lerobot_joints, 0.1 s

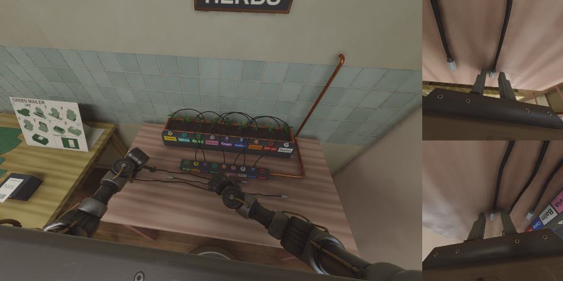R joints 23 2 -67 75 17 -107 -56, 416 -88 17, 8 -46 -88, 99 16 0, 32. L joints 11 25 -14 79 -15 -94 -70, 451 471 19, -7 48 -88, -100 2 9, 26. Torso joints 932. Base. Camera 125 9 802, 62 8 -78, 12 -99 0
{"right_j1.pos": 23.2, "right_j2.pos": 1.9, "right_j3.pos": -66.9, "right_j4.pos": 75.5, "right_j5.pos": 17.2, "right_j6.pos": -106.7, "right_j7.pos": -56.3, "right_grip.pos": 29, "left_j1.pos": 11.1, "left_j2.pos": 25.0, "left_j3.pos": -13.5, "left_j4.pos": 78.9, "left_j5.pos": -14.9, "left_j6.pos": -93.5, "left_j7.pos": -70.0, "left_grip.pos": 24, "t1.pos": 932.1, "forward.pos": 0.0, "left.pos": 0.0, "turn_left.pos": 0.0}

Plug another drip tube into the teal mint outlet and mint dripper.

{"right_j1.pos": 23.1, "right_j2.pos": 1.8, "right_j3.pos": -66.7, "right_j4.pos": 74.8, "right_j5.pos": 17.1, "right_j6.pos": -106.0, "right_j7.pos": -56.3, "right_grip.pos": 30, "left_j1.pos": 11.4, "left_j2.pos": 25.0, "left_j3.pos": -14.0, "left_j4.pos": 77.9, "left_j5.pos": -14.8, "left_j6.pos": -92.7, "left_j7.pos": -69.8, "left_grip.pos": 24, "t1.pos": 932.0, "forward.pos": 0.0, "left.pos": 0.0, "turn_left.pos": 0.0}
